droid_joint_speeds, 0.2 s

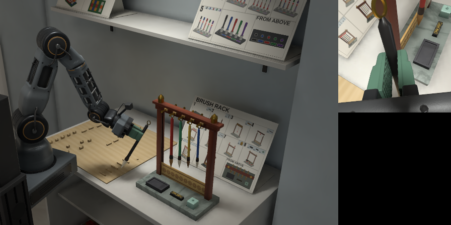R joints 33 15 144 52 -48 -22, 329 -309 203, 23 -85 -46, -95 -29 6, 12. Torso joints 496. Base. Camera -915 -1003 986, 82 37 -43, 42 -91 2

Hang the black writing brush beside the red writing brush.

[0.39, 0.11, -0.01, -0.32, -0.63, 0.34, 1.00, 0.000, 0.000, 0.000, 0.00]
